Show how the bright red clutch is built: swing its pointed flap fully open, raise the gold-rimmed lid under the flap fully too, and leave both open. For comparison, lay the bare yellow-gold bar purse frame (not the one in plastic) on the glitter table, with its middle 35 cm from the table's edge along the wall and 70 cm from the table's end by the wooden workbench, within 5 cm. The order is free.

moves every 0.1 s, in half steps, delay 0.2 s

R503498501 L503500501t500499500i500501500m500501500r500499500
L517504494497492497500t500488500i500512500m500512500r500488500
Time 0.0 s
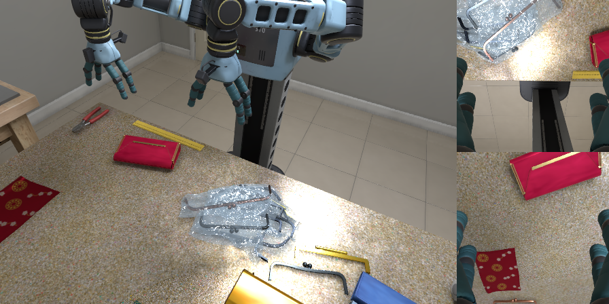C543 R423612439500600500589500454112t519434631i519566631m481566631r481434631e419568515 L502597397500600501411500545112t519566631i519434631m481434631r481566631e570555429

L540514480495480491500
L570524463490466484500t500489500i500511500m500511500r500489500
L594534448484454478500t500489500i500511500m500511500r500489500
L608538439480444473500t500489500i500511500m500511500r500489500
L614540437475440471500t500489500i500511500m500511500r500489500
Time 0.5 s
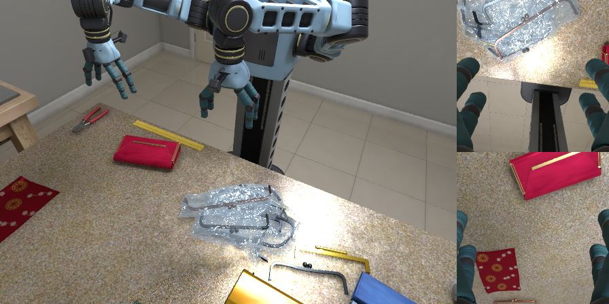C543 R423612439500600500589500454112t519434631i519566631m481566631r481434631e419568515 L512601391508600496405509528089t519552631i519447631m481447631r481553631e575555428

L614542437472438469500t500489500i500511500m500511500r500489500e523502498
L614542437470438468500t500489500i500511500m500511500r500489500e514502497
L611540436465438468500t500489500i500511500m500511500r500489500
L608540439461440467500t500488500i500511500m500511500r500489500
L602540441458442466500t500495500i500511500m500511500r500489500e499528485
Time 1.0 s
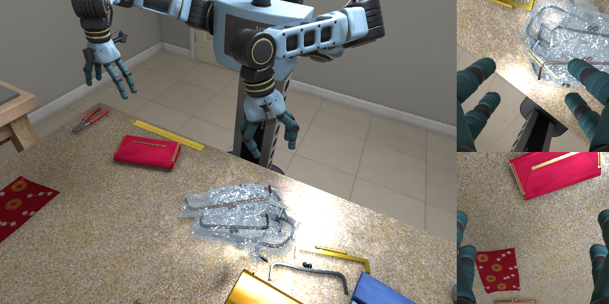C543 R423612439500600500589500454112t519434631i519566631m481566631r481434631e419568515 L537610375535593486408532478056t519535631i519463632m481463632r481538632e581556427

L599538444456444465500t500494500i500505500m500505500r500495500e493536481
L593536446452446466500i500505500m500505500r500494500e492546477
L588536450448450465500t500491498i500510497m500510497r500490497e486544479
L583534452445454464500t500498499i500503499m500503499r500497499e485550480
L578532456443458463500t500501500i500501500m500501500e478554480
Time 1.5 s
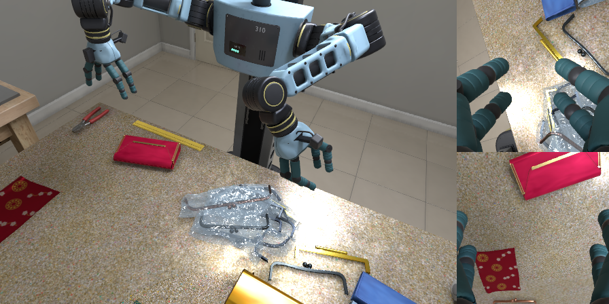C543 R423612439500600500589500454112t519434631i519566631m481566631r481434631e419568515 L560619362565573480438536431036t519525631i519473631m481473631r481527631e581563423

L572530458441462464500e480564479
L567528462438468462500r500502501e476566481
L557524469444474467500e478562485
L543518478452482472500e481556488
L525512487468490482500e485542493
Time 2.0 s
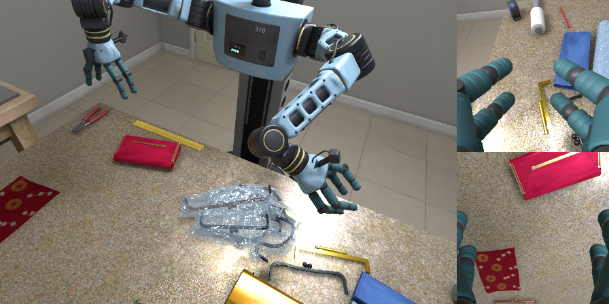C543 R423612439500600500589500454112t519434631i519566631m481566631r481434631e419568515 L576625352587542476469511406036t519526631i519474631m481474631r481526631e577576419

L513506495e492524496
L504500501494500496500
hold
hold
hold
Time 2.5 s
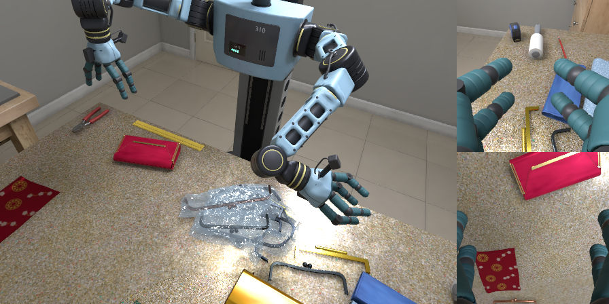C543 R423612439500600500589500454112t519434631i519566631m481566631r481434631e419568515 L580626350592531475474500404036t519526631i519474631m481474631r481526631e576580418

hold
hold
L504498505
hold
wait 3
R501504502 L501502502
